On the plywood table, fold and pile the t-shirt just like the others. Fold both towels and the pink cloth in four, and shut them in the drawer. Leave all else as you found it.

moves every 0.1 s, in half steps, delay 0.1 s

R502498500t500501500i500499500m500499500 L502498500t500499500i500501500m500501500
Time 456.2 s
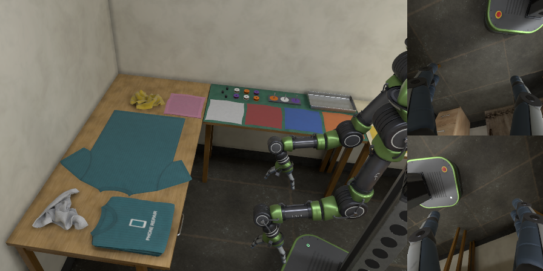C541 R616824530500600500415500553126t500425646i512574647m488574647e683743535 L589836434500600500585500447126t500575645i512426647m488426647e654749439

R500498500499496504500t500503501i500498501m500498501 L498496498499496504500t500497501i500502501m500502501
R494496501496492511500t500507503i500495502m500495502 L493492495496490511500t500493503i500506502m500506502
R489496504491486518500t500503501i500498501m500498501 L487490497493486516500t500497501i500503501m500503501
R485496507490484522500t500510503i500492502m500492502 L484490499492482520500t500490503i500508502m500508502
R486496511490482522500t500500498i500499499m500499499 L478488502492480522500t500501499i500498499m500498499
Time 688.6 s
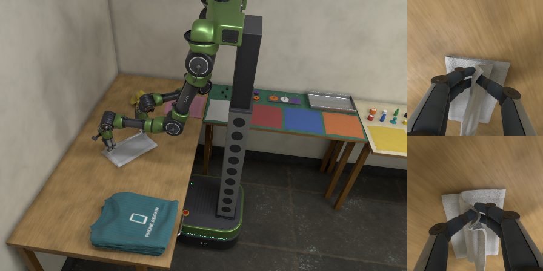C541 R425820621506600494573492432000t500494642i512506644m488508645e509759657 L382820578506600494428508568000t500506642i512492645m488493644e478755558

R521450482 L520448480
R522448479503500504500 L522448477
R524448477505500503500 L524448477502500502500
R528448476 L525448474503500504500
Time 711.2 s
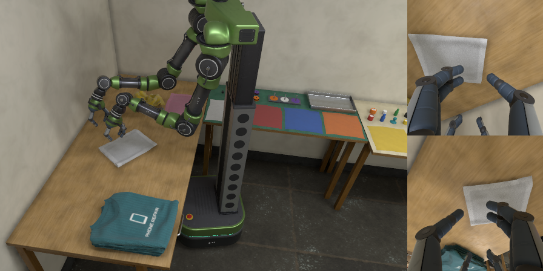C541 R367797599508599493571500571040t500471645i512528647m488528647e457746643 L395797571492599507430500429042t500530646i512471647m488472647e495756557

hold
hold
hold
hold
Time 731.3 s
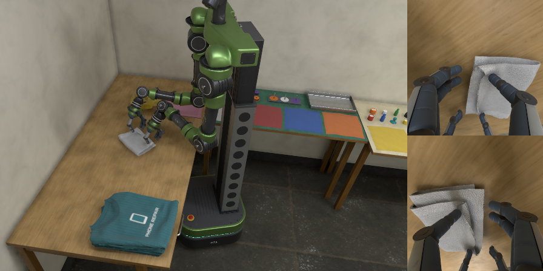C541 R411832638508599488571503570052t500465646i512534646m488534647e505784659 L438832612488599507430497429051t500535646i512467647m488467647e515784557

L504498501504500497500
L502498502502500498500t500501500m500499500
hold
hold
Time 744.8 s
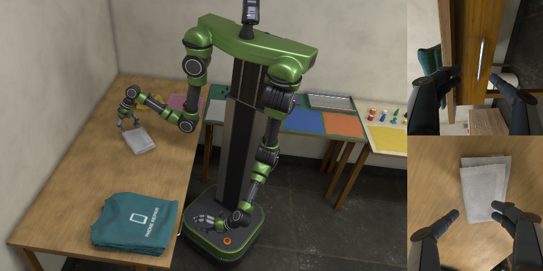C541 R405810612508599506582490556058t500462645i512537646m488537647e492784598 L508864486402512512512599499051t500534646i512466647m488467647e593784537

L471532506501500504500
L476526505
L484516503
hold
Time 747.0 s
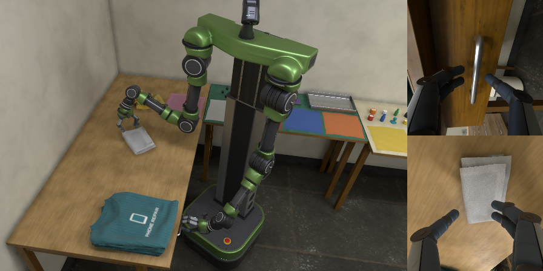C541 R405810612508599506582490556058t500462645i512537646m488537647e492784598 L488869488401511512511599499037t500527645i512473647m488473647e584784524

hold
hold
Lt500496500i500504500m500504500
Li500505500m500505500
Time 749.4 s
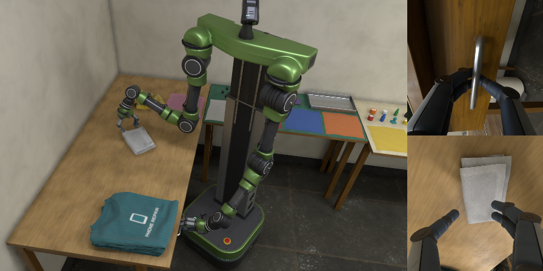C541 R405810612509599506582490556058t500462645i512537646m488537647e492784598 L486869489401511512511599499000t500506643i512499644m488499644e583784523

hold
L510496500m500512493
L514498499
L520498498
L528498498m500513493
L536498497
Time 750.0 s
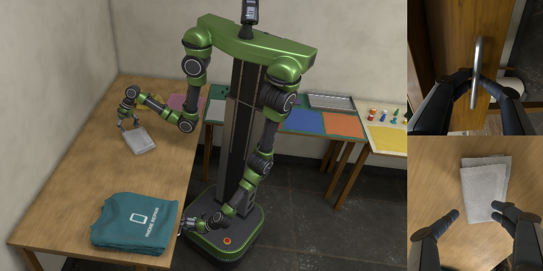C541 R405810613509599506582490556058t500462645i512537646m488537647e492784598 L487869488401511512511599499000t500506643i512499644m488499644e584784524

L542498496
L546498495
L548498496
L552498496
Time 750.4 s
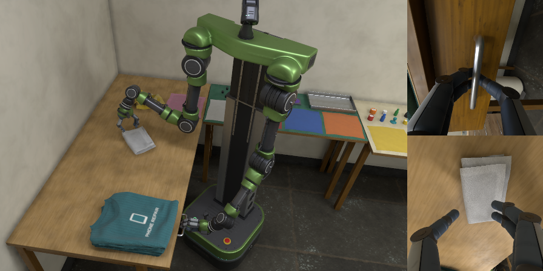C541 R405810612509599506582490556058t500462645i512537646m488537647e492784598 L492869488401511512511599499000t500506643i512499644m488499644e586784526

L554498495
L556498495m500514492
L560498494
L562498494
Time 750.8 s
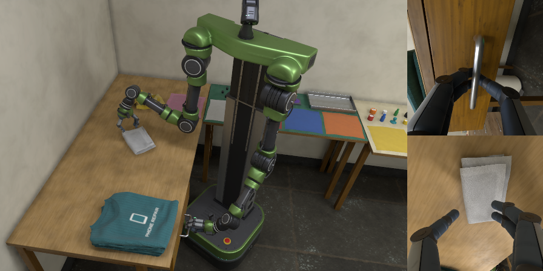C541 R405810612509599506582490556058t500462645i512537646m488537647e492784598 L498869487401511512511599499000t500506643i512499644m488499644e588784528

L564498493
L566498495
L568498494
L570498494t500482490m500515491
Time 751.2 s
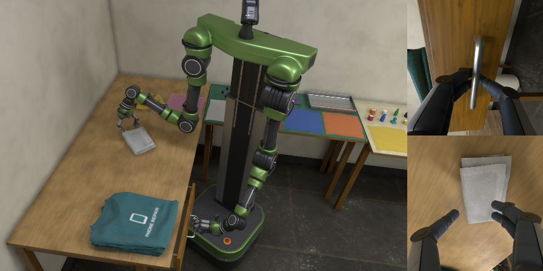C541 R405810612509599506582490556058t500462645i512537646m488537647e492784598 L507869486401511512511599499000t500506643i512499644m488499644e590784532

L570498494
L572498494
L572498494
L572498494
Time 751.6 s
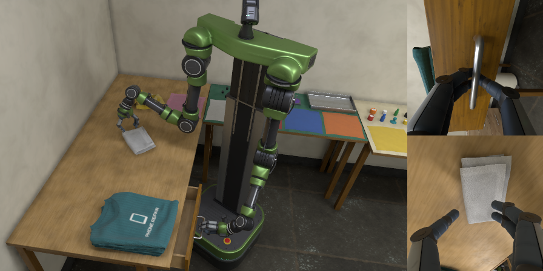C541 R405810612509599506582490556058t500462645i512537646m488537647e492784598 L515869485401511512511599499000t500506643i512499644m488499644e590784534

L572498494
L572498494
L572498494i500511494m500516490
L570498494
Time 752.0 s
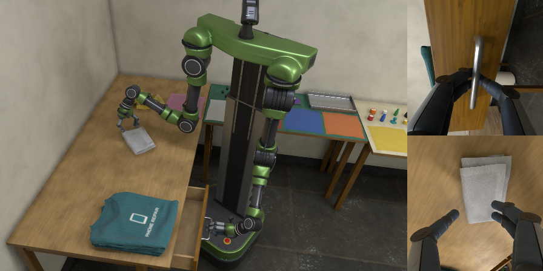C541 R405810612509599506582490556058t500462645i512537646m488537647e492784598 L526869483401511512511599499000t500506643i512499644m488499644e589784536

L570498494
L568498494
L568498494
L566498495
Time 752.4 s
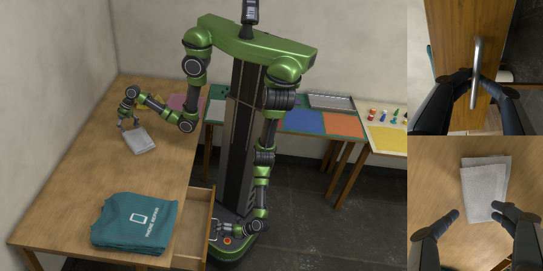C541 R405810612509599506582490556058t500462645i512537646m488537647e492784598 L535869482401511512511599499000t500506643i512499644m488499644e588784536

L564498495
L562498496
L560498496t500483491i500511495m500517489
L558498496
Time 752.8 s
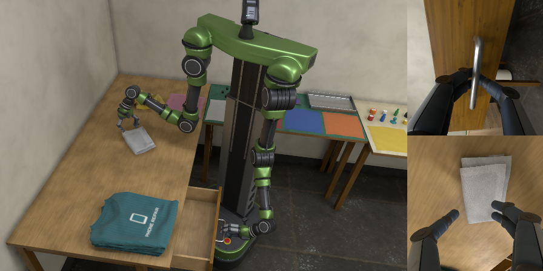C541 R405810612509599506582490556058t500462645i512537646m488537647e492784598 L544869481401511512511599499000t500506643i512499645m488499644e587784534

L555498497
L551498498
L546498497
L540498498
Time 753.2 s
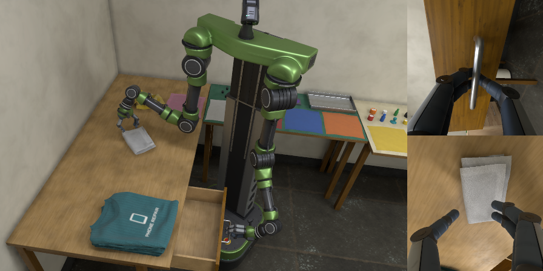C541 R405810612509599506582490556058t500462645i512537646m488537647e492784598 L550869480401511512511599499000t500506644i512499645m488499644e587784532

hold
hold
Lm500518488
hold
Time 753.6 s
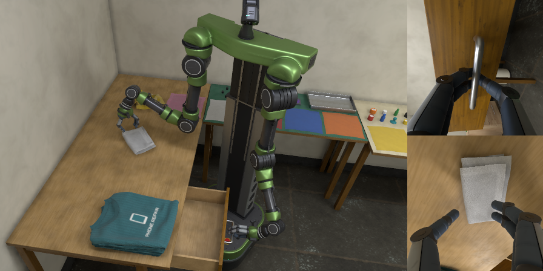C541 R405810612509599506582490556058t500462645i512537646m488537647e492784598 L552869480401511512511599499000t500506644i512499645m488499644e587784531

hold
L516498501
L520498500
L526498499
L531498500
L535498499
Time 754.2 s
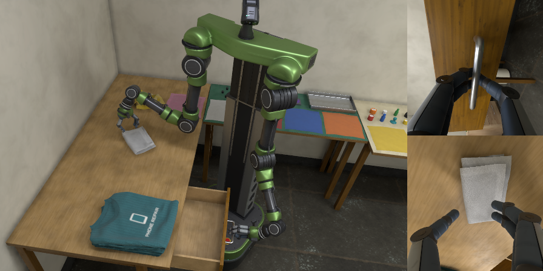C541 R405810612509599506582490556058t500462645i512537646m488537647e492784598 L554869480401511512511599499000t500506644i512499645m488499644e587784530

L536498499
L538498498
L540498498
L542498498t500483492m500519488
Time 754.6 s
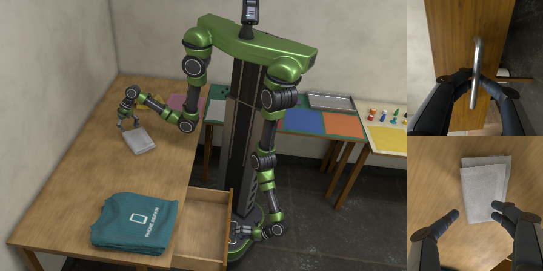C541 R405810612509599506582490556058t500462645i512537646m488537647e492784598 L558869479401510512510599499000t500506644i512499645m488499644e588784528

L542498498
L542498498
L540498498m500520486
L538498498
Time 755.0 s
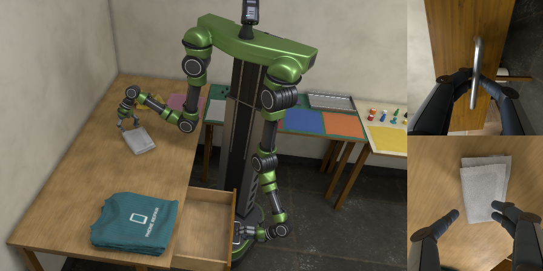C541 R405810612509599506582490556058t500462645i512537646m488537647e492784598 L563869479401510512510599499000t500506644i512499645m488499644e589784526

L536498499
L533498500
L529498500
L522498500
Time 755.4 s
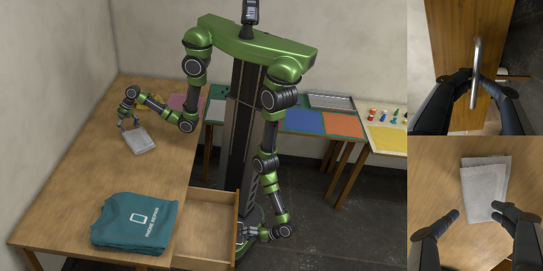C541 R405810612508599506582490556058t500462645i512537646m488537647e492784598 L566869478401511512511599499000t500506644i512499645m488499644e590784524

L518498500
hold
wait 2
R502502500 Lt500491496i500506498m500511494
R502506500 Lt500499500i500501500m500501500
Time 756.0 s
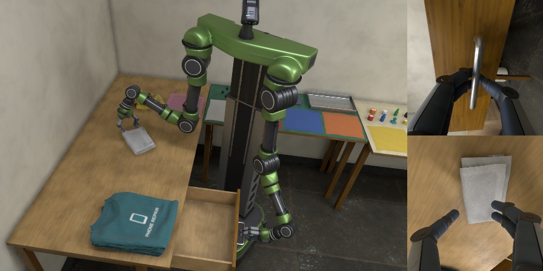C541 R405810612508599506582490556058t500462645i512537646m488537647e492784598 L567869478401510512510599499000t500506644i512499645m488499644e590784523

R502510498502500498500 Lt500501500i500499500m500499500
R500512498t500501500i500499500m500499500 Lt500499499i500501499m500501499
R499516496504500497500 Lt500500499i500500499m500501499
R497518495504500497500 Lt500498499i500502499m500503498
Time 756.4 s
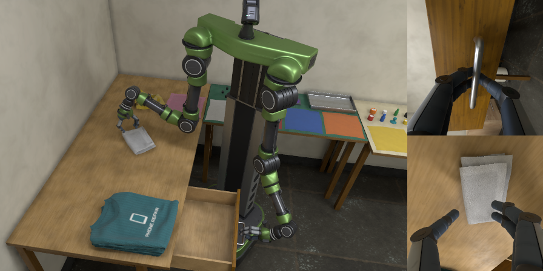C541 R405812612509599506582489556058t500462645i512537646m488537647e492784598 L568869479401510512510599499000t500509645i512496646m488496646e591784523

R497522495503500495500t500504500i500497500m500497500 Lt500507499i500490499m500493499
R497522495t500501500i500500501m500499500 Lt500504499i500493499m500495499
R497524496503500495500t500504500i500497500m500497500 Lt500513500i500484499m500485500
R499526496503500495500t500501500i500499500m500499500 Lt500506500i500492500m500489500
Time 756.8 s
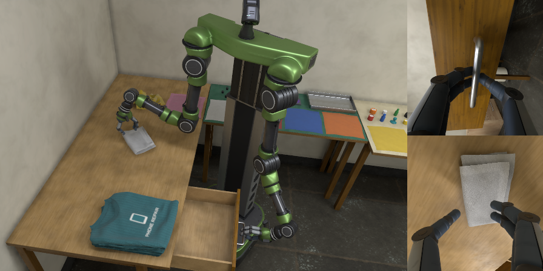C541 R404816611512599508582486556054t500464646i512536647m488535647e492784598 L569869478401511512511599499007t500514644i512489645m488490645e591784523

R497526496503500495500 Lt500511501i500488501m500485501
R497528495503502495500t500501500 L502500502t500505501i500494501m500493501
R497528495503502495500t500499500i500499500m500499500 L510500500t500505501i500494501m500495501
R497528496503500495500t500501500i500499500 L522500500t500503500
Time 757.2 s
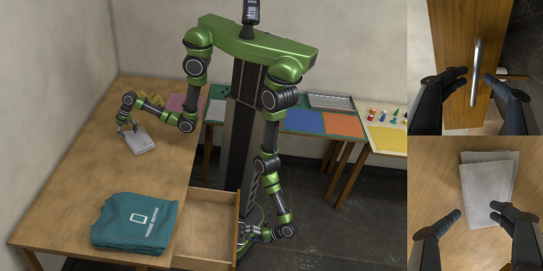C541 R403820610515598510581482555051t500466646i512534647m488534647e491784598 L569869478401511512511599499030t500524646i512478646m488476646e591784523

R497528496503500495500t500504500i500497500m500497500 L534500497i500497500
R498528498503500495500t500501500i500498500m500498500 L542498496t500502500m500498500
R500530498503500495500t500504499i500497499m500497499 L544498495i500498500
R500530498503500495500t500501500i500499500m500499500 L546498495
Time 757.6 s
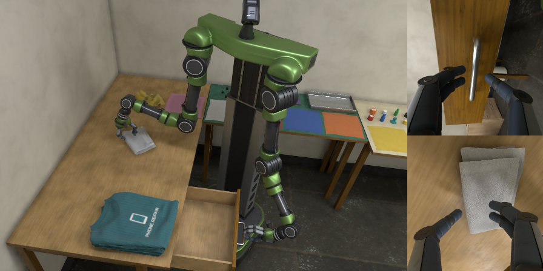C541 R403825610518598512581479555047t500468646i512532647m488532647e490784598 L574869478401511512511599499036t500527646i512474646m488474646e594784520

R500528500503500495500t500499500i500499500m500499500 L542494498499500494500
R500528500503500495500t500499500 L541486500497500486500t500501500i500499500m500499500
R500526500t500499500 L537474503496500482500
R500526500 L534464507496500480500
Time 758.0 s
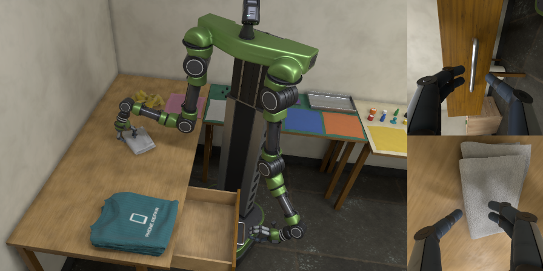C541 R403830609520597513580475554046t500468645i512531646m488531646e490783598 L581868477402515512515599498037t500528646i512473646m488473646e593784521

R500524500 L531454510498500480500
R502522502 L527446513498500482500t500501500i500499500m500499500
R502520502 L521440514498500482500
R502518502 L517440515499500484500
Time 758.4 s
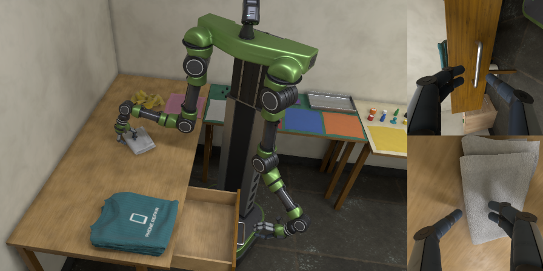C541 R403834609521597514580475554046t500468645i512531646m488531646e490784598 L586861479404526511526597497039t500528646i512473646m488473646e587784529

R500516500 L513446516499502486500
R500514500 L509454513498502490500
L504470509
L501484506500500498500
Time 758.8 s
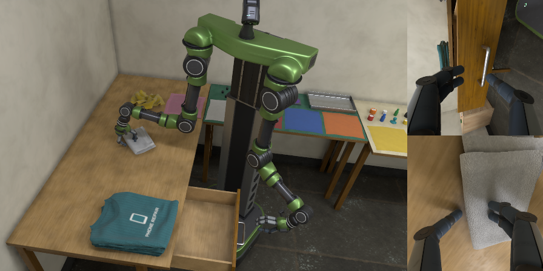C541 R403837609521597514580475555046t500468645i512531646m488531646e490784598 L588853481407534512534594496040t500529646i512472646m488472646e582784535

L502494502
hold
hold
hold
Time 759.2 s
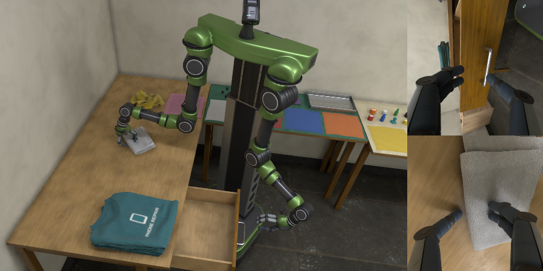C541 R403837609521597514580475555046t500468645i512531647m488531646e490784598 L588852481407534512534594496040t500529646i512472646m488472646e581784535

hold
L500500500
Ri500500501
hold
L500500500
Ri500499500
Rt500499501
hold
R502500502t500502500i500497499m500497500
R505502503502502500500t500504499i500496499
R505502503502502498500t500510498i500492499m500493499
R505502505504500497500t500516495i500487497m500488497
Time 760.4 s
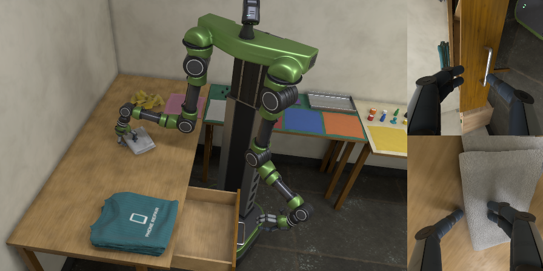C541 R403837610521597514580474554038t500473645i512528646m488528646e490784597 L588852481407534512534594496040t500529646i512472646m488472646e581784535

R505500505503500495500t500523492i500480495m500481495
R507500505503500495500t500520492i500482494m500482495
R507500505503500495500t500515495i500484496m500485496
R507502505503500495500t500512496i500486496
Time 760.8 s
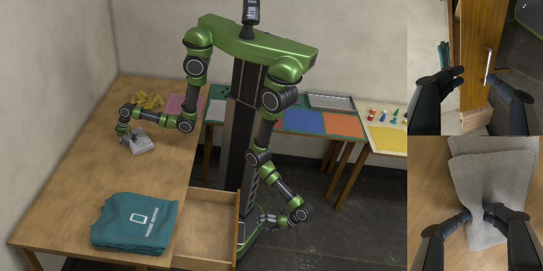C541 R404837610524596516580471553017t500485641i512519645m488519645e490784598 L588852481407534512534594496040t500529646i512472646m488472646e581784535

R507502505505500493500t500513495i500485495m500486496
R507502505505500493500t500516494i500484495m500485496
R507502505505500493500
Rt500517493m500485495
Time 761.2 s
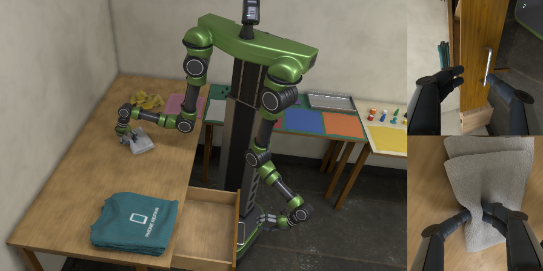C541 R405837611527595518578467553016t500484642i512517645m488518645e489783598 L588852481407534512534594496040t500529646i512472646m488472646e581784535

R505502503503500495500i500484494
Rt500518493m500485495
hold
Ri500485495m500485495
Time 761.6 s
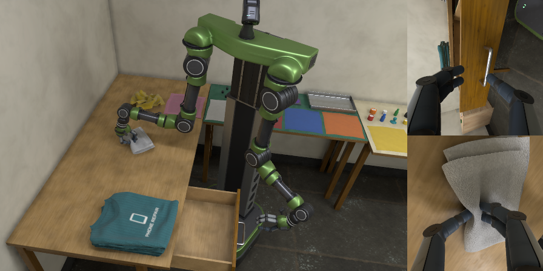C541 R405837611529594520578465552009t500488642i512514645m488515645e488783598 L588852481407534512534594496040t500529646i512472646m488472646e581784535

Rt500516493i500485495m500486495
hold
Ri500485494m500485495
hold
Rt500517492
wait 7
R503488505498500502500
R504474509497500505500
R506460511495500507500i500485494
R508454511495500507500i500485494
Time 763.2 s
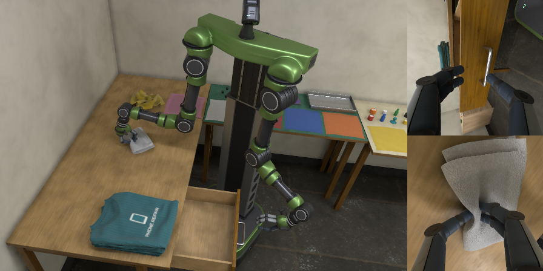C541 R405835612528594519578466553009t500488642i512513645m488514645e489783598 L588852481407534512534594496040t500529646i512472646m488472646e581784535

R510450508495500507500
R512448508495500507500
R511448506495500507500
R513446503493500507500
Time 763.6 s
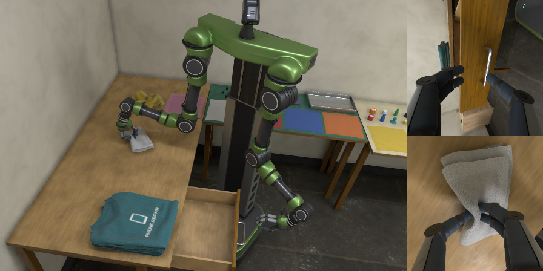C541 R407827613524596516580471553008t500488642i512513645m488514645e491784598 L588852481407534512534594496040t500529646i512472646m488472646e581784535

R514446499493496507500
R518444496492492510500
R520442490492488510500
R523438483492484510500
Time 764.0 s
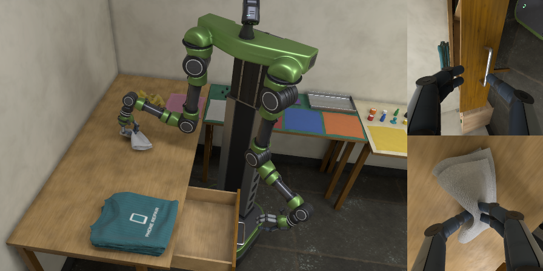C541 R409819613519597513579477556008t500487643i512512645m488513645e494784597 L588852481407534512534594496040t500529646i512472646m488472646e581784535

R527434474490482510500m500486494
R530436465490480510500
R534438456490480510500
R535444450490478512500
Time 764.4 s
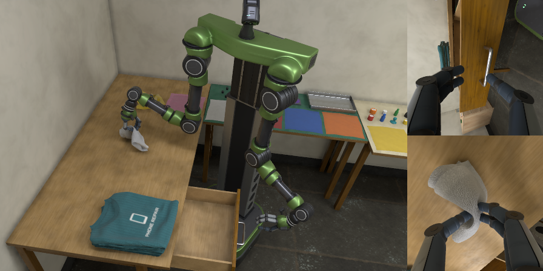C541 R413808608512599510575485565008t500487643i512512645m488513644e497784597 L588852481407534512534594496040t500529646i512472646m488472646e581784535

R536454448488478513500
R536468446488476511500
R536480444489474508500
R533488440491470504500
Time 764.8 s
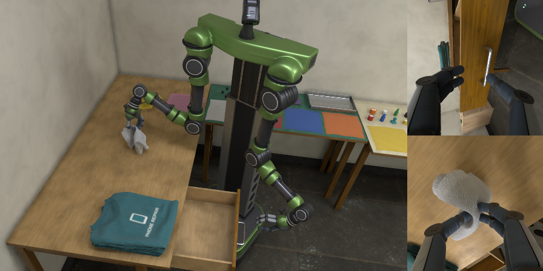C541 R418801600504600505567493574008t500487643i512512645m488513644e503784595 L588852481407534512534594496040t500529646i512472646m488472646e581784535

R532494434490468502500
R530496429490466502500m500487495
R531496420490464502500
R530496416492464502500
